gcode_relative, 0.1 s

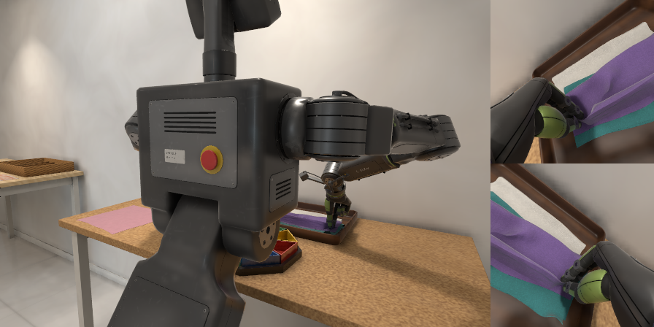R 549 -89 34, 0 7 -100, 100 1 0, 0, tips 15 40 125, 24 48 125, 7 50 126, -10 43 56, -22 42 51. L 547 115 35, -2 -8 -100, -100 0 2, 0, tips 14 -40 125, 25 -49 125, 6 -50 127, -10 -43 56, -22 -42 51. Base. Camera -444 -347 386, 84 52 -14, 52 -85 1

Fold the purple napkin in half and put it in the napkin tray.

T1 G91 G1 X-0.1 Y0.2 Z-0.7 A-0.2 B-0.9 C0.0 S0.0
T2 G91 G1 X0.5 Y-0.1 Z-0.2 A-0.3 B-0.5 C0.4 S0.0
